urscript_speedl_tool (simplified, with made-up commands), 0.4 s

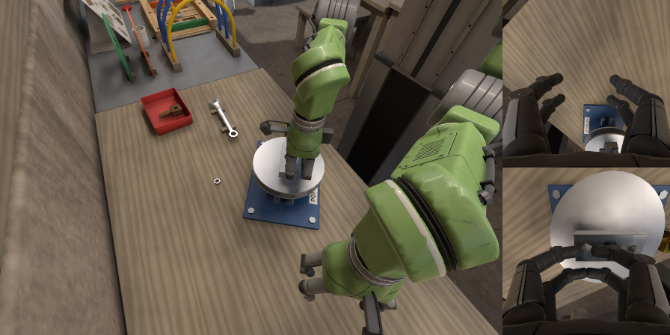R 106 484 355, 0 100 0, 14 0 99, 12, tips 19 -14 130, 18 13 131, -18 6 130, -18 -6 130. L 138 441 86, 0 100 0, -99 0 16, 69, tips 18 42 146, 18 -43 147, -18 -43 146, -18 43 146. Base. Camera 1416, 0 80 60, 100 0 0

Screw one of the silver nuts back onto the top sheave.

right: speedl(in_tool([0.016, -0.034, 0.001, 0.00, 0.00, 2.18]), a=5)
right: rq_move(255)
right: set_thumb([0.000, 0.000, 0.000])
right: set_index([0.000, 0.000, 0.000])
right: set_middle([0.000, 0.000, 0.000])
right: set_ring([0.000, 0.000, 0.000])
left: speedl(in_tool([0.001, 0.000, 0.000, 0.00, 0.00, 0.00]), a=5)
left: rq_move(114)
left: set_thumb([0.000, 0.000, 0.000])
left: set_index([0.000, 0.000, 0.000])
left: set_middle([0.000, 0.000, 0.000])
left: set_ring([0.000, 0.000, 0.000])
set_base([0.000, 0.000, 0.000])
